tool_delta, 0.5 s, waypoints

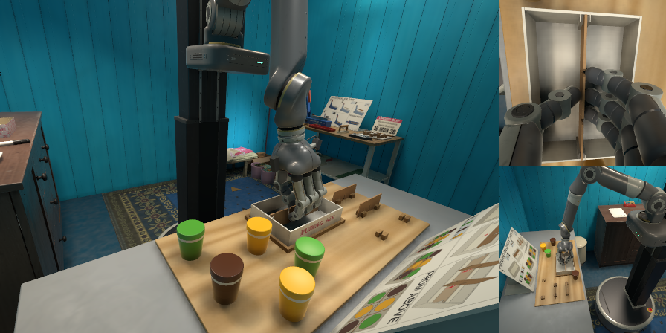R 142 286 518, 22 97 4, 59 -10 -80, 3, tips 0 -15 176, 30 12 178, 0 12 178, -30 12 178. Base. Camera 341, 3 34 94, 100 -8 0

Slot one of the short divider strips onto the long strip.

R500500500500500500510t500495500i500505500m500505500r500505500 B500500500
